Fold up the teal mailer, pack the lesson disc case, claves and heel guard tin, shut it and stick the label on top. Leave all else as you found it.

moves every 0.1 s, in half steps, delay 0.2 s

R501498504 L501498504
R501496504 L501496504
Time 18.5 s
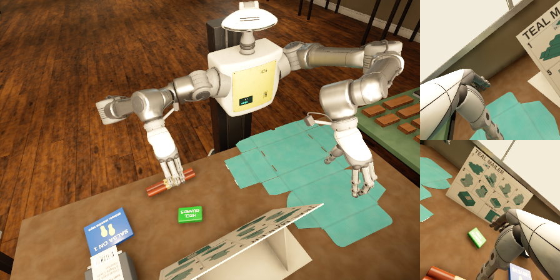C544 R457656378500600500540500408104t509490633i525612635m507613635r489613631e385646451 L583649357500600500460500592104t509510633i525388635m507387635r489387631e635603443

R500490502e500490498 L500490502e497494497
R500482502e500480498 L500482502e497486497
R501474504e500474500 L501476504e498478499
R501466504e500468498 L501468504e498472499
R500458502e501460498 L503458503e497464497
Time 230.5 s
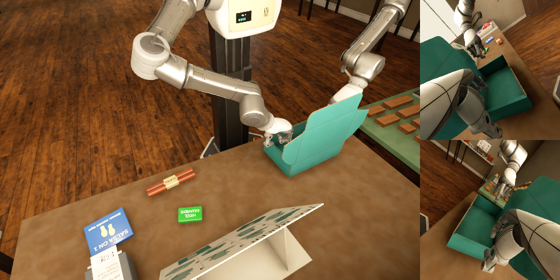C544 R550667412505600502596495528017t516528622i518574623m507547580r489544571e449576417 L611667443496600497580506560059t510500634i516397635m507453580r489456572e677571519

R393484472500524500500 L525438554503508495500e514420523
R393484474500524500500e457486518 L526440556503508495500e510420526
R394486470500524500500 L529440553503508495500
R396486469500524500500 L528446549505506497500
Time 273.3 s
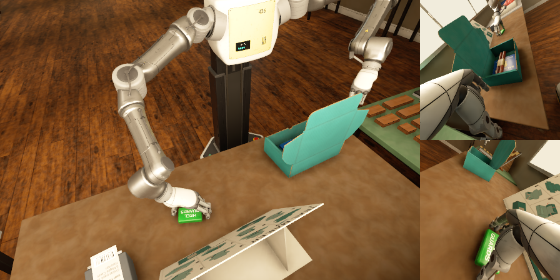C544 R467695360500600500600500501104t509490633i525611635m506612635r488613632e423604430 L637665462500600500556500583059t510500634i516397635m507453580r489456572e682572553

hold
Rt501504501i500499500m500498500r500499500
Rt501507501i500496500m500495500r500496500
Rt501507501i500496500
Rt501505500i500495500m500494500r500496500
Rt501503500i500495500m500494500r500496500
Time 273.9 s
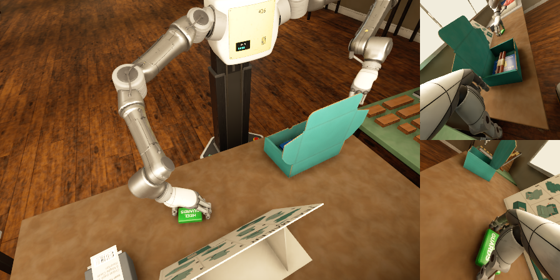C544 R467695360500600500600500501098t510495634i525608636m506610635r488610632e423604430 L637665462500600500556500583059t510500634i516397635m507453580r489456572e682572553

Rt501503500i500495500m500494500r500496500
Rt501504500i500496500m500494501r500496500
Rt501504500i500496500m500494501r500496500
Rt501504500i500495500m500495500r500496500
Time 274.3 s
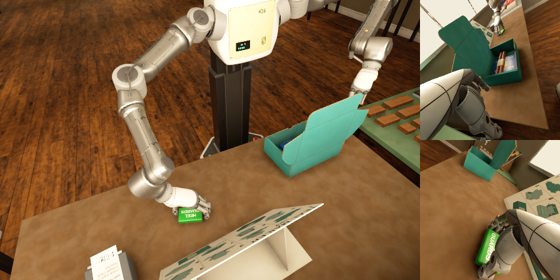C544 R467695360500600500600500501087t510500634i525602636m506603635r488605632e423604430 L637665462500600500556500583059t510500634i516397635m507453580r489456572e682572553

Rt500499500i500501500m500495500r500496500
Rt500506501i500498501m500499500r500494500
Rt501517501i499493501m500497500
Rt502528499i499486500m500495500r500497500
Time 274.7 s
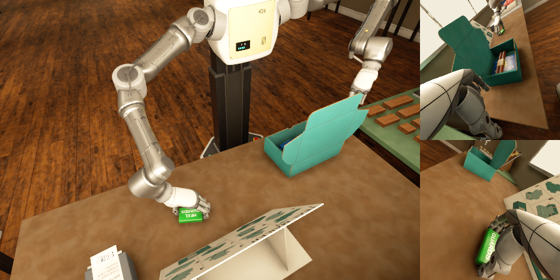C544 R467695360501600500600499501084t510500634i525600635m506600635r489601632e423604430 L637665462500600500556500583059t510500634i516397635m507453580r489456572e682572553

Rt501529499i499486500m500493500r500497500
Rt501527498r500496500
Rt501527498i499485500m500492500
Rt501527498
Rt501526498
Rt501527499
R499496502t501527499
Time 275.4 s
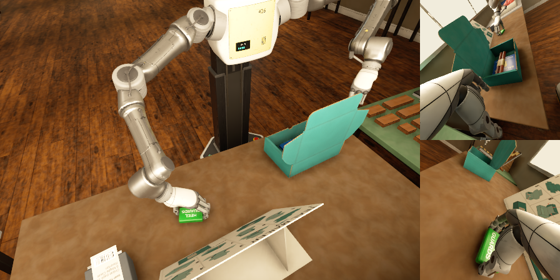C544 R467695360500600500600500501080t511504634i525599636m506600635r488601631e423604430 L637665462500600500556500583059t510500634i516397635m507453580r489456572e682572553

R499484502t501527499
R500468502t501527499m500493500
R505450505t500527498
R513438511t500527498
R535438527500496500500t500527498
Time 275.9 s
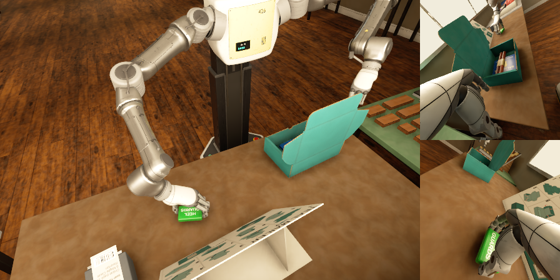C544 R467689360500600500600500501080t511503634i525599636m506600635r488600631e421600431 L637665462500600500556500583059t510500634i516397635m507453580r489456572e682572553

R557444542500492500500t500527498e485458508
R572452553500490500500t500527499e491464504
R581454557500490500500t500527499e496466501
R584458558500490500500t500527499e501472498
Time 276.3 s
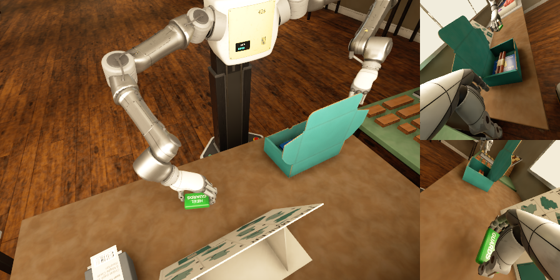C544 R478678368500600500600500506080t511504634i525599636m506600635r488600631e416591434 L637665462500600500556500583059t510500634i516397635m507453580r489456572e682572553

R582460561502490500500t500527498e506478492
R582458561501490498500t500527498e508484492
R584458560500490498500t500527498e512482491
R584458560500490498500t500527498e516484488
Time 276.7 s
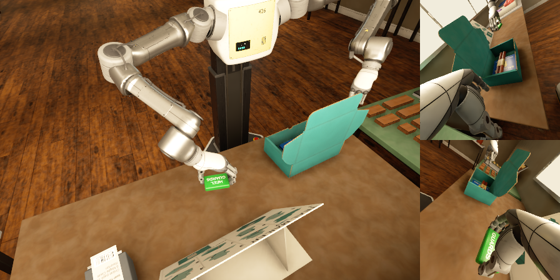C544 R496669380499600500599501513080t511504634i525599636m506600635r488600631e417585433 L637665462500600500556500583059t510500634i516397635m507453580r489456572e682572553

R584460560501490498500t500527498r501495500e523490482
R583466563502490500500t500527499e528490479
R585472564502490500500t499527499
R587480564500490498500t499527499
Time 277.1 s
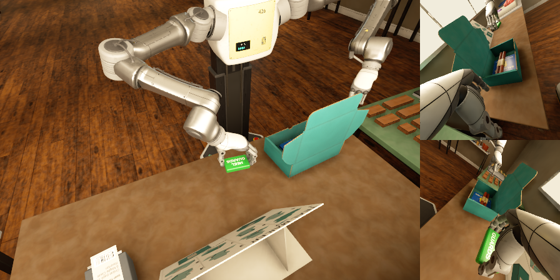C544 R511662391500600500598500519080t511504634i525599636m506600635r489600631e419583431 L637665462500600500556500583059t510500634i516397635m507453580r489456572e682572553

R589490563500488498500t499527498
R587500564500488498500t499527498i500486500
R587508564500490498500t499527498e563518462
R587514564500490500500t499527498e567520463
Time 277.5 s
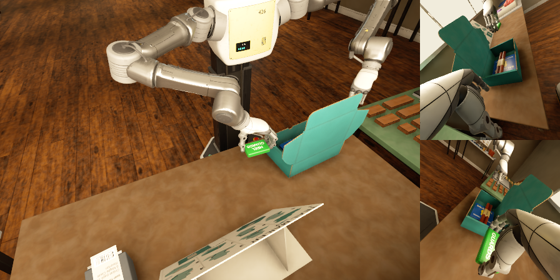C544 R532659406499600500596501528080t511503634i525598636m506600635r489600631e430584424 L637665462500600500556500583059t510500634i516397635m507453580r489456572e682572553

R587516564500490500500t499527498e570524465
R585516564501490498500t499527499e573532468 Le501504496
R585516564500490498500t499527499r499495501e576530472
R585516564500490498500t499527499
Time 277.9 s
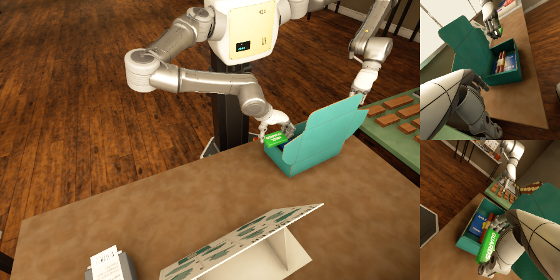C544 R551663420499600500594501535080t511503634i526598636m506600635r489600631e445588417 L637665462500600500556500583059t510500634i516397635m507453580r489456572e682572554

R587516564500490498500t499527498
R587516562500490498500t499527498r500496500
R580516559500492498500t499527498
R548508538500494498500t499527498
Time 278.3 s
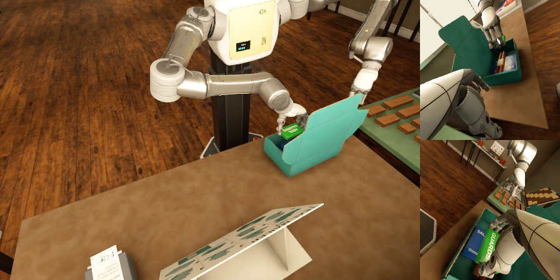C544 R570667433499600500591501542080t511503634i526598635m506600635r488600632e464595412 L637665462500600500556500583059t510500634i516397635m507453580r489456572e682572554

R513502513t499527499
Rt499527499
Rt499527499
Rt499527498
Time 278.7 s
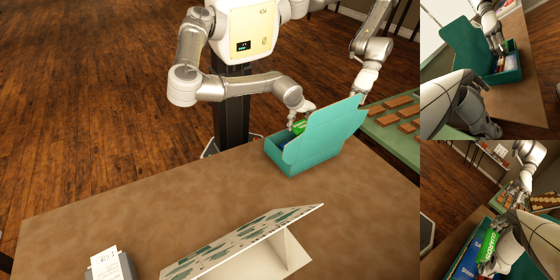C544 R577668438499600500590501545080t511503634i526598635m506600635r489601631e470598412 L637665462500600500556500583059t510500634i516397635m507453580r489456572e682572554

Rt499527498
Rt499527498
Rt499527498i499486500
Rt499527498
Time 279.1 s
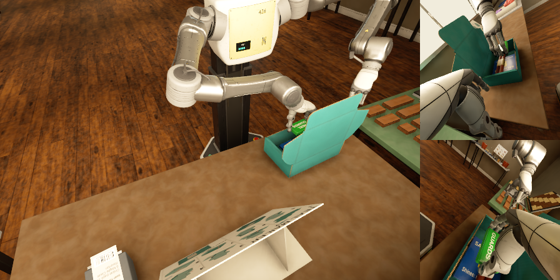C544 R577668438500600500590500544080t511504634i526598635m506600635r489601631e470598412 L637665462500600500556500583059t510500634i516397635m507453580r489456572e682572554

Rt499527499
Rt499527499
Rt499527499
R498514500t499527498
R498540499t499527498
R498558500t499527498
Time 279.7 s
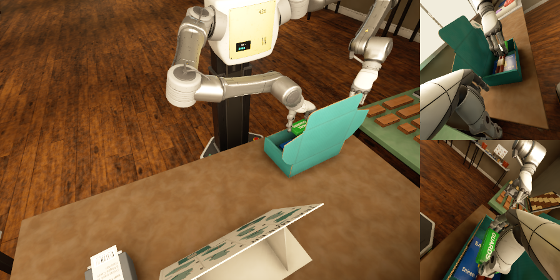C544 R577669438500600500590500544080t511503634i525598635m506600635r489600631e470599412 L637665462500600500556500583059t510500634i516397635m507453580r489456572e682572554

R498558500t499527498
R498552500t499527499
R498546500t499527499e505524505
R497538503t499527499
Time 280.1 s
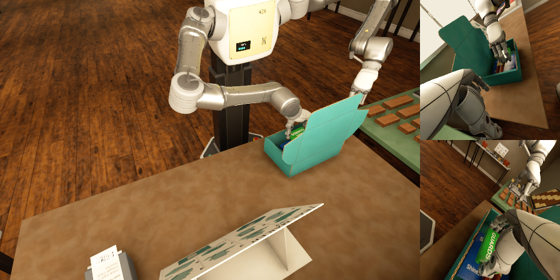C544 R577681437499600500590500545080t511504634i525599635m506600635r489601631e471607413 L637665462500600500556500583059t510500634i516397635m507453580r489456572e682572554

R497534503t499527498
R498526500t499527498
R498522500t499527498
R498514500t499527499
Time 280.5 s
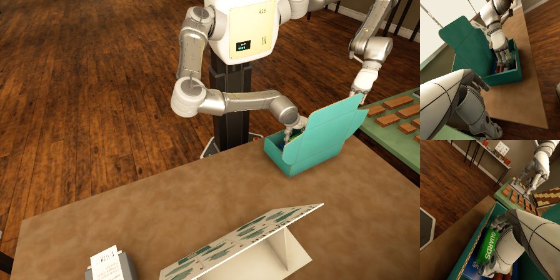C544 R577689437500600500590501545080t511504634i526598635m506600635r489600631e472611414 L637665462500600500556500583059t510500634i516397635m507453580r489456572e682572554

R496506501t499526499
Rt499527499
Rt499527499
Rt499527499r501495500
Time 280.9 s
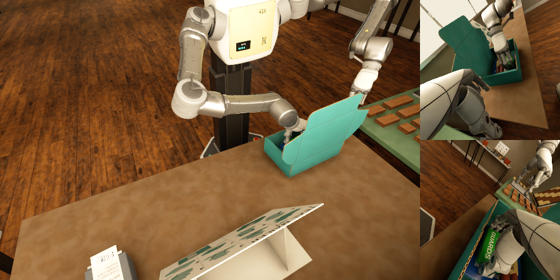C544 R577690437500600500590500544080t511503634i525598635m506600635r488601631e472613415 L637665462500600500556500583059t510500634i516397635m507453580r489456572e682572554

R498498500t499527499
Rt499527499
Rt499527498
Rt499527498
Rt499527498
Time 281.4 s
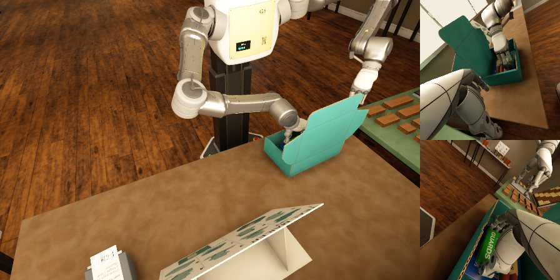C544 R577690437500600500590500544080t511503634i526598635m506600635r489600631e472612415 L637665462500600500556500583059t510500634i516397635m507453580r489456572e682572554

Rt499526499i498485501
Rt499526499
Rt499526499
Rt499519500i499490501m500495500r500497500
Rt500505500i500497500m500499500r500499500
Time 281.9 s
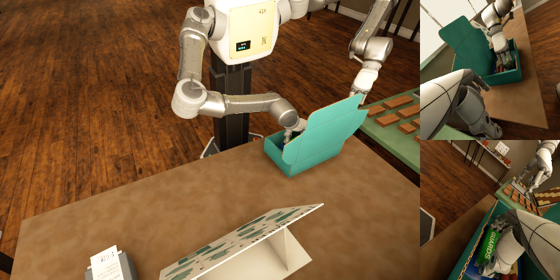C544 R577690437500600500590500544080t511503634i525598636m506600635r489600631e472612415 L637665462500600500556500583059t510500634i516397635m507453580r489456572e682572554

Rt500499500i500501500m500501500r500501500
hold
Ri500501500m500501500r500501500
Rt500500501i500501500m500501500r500502500
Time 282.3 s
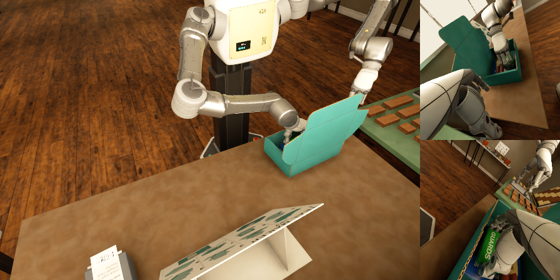C544 R577690437500600500590500544083t511501634i525600636m506601635r489601631e472612415 L637665462500600500556500583059t510500634i516397635m507453580r489456572e682572554

Rt500498500i500503500m500504500r500504500
Rt499493500i500507500m500506500r500506500
Rt499494500i500506500
hold
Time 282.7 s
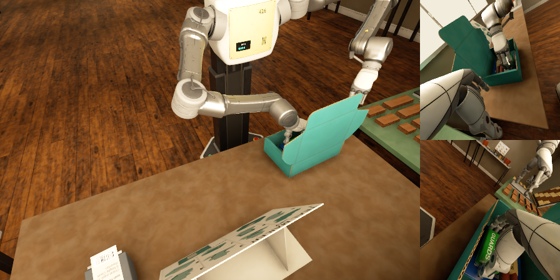C544 R577690437500600500590500544090t510499634i525604636m506605636r489605631e472613415 L637665462500600500556500583059t510500634i516397635m507453580r489456572e682572554

hold
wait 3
R497498503
hold
hold
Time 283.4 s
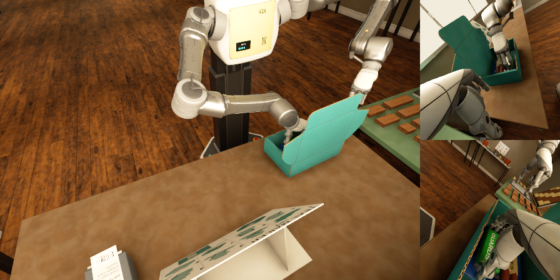C544 R577690437500600500590500544097t509494634i525607636m506607635r489608631e472612415 L637665462500600500556500583059t510500634i516397635m507453580r489456572e682572554

hold
R498494500 L498494500
R498482500e502484500 L498484500e501488496
R499468502e502468500 L496468501e501472496
R497454503e502456500 L497454503e501458496
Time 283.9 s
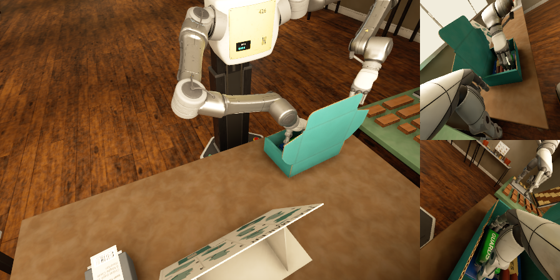C544 R577690437500600500590500544097t509494634i525607636m506607635r489608631e472611415 L637664462500600500556500583059t510500634i516397635m507453580r489456572e682571554

R497446503e501450498 L497446503e500452498
R498450500e501454498 L496448501e499456496
R498460500e504462499 L496458501e501462494
R498460500e502462500 L498460500e501462494
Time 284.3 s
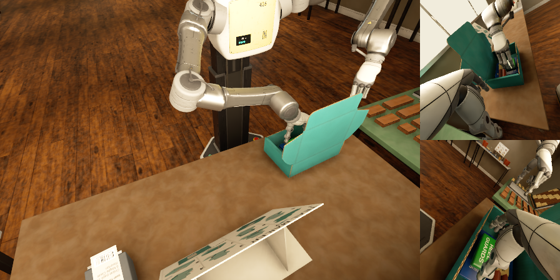C544 R577680437500600500590500544097t509494634i525607636m506607635r489608631e472601414 L637654462500600500556500583059t510500634i516397635m507453580r489456572e682561554

R499460502e502462500 L498462500e501464494
R497460503e502462500 L497460503e501464496
R497462503e504462501 L497462503e501464494
R498458500e504458499 L496456501e501460494
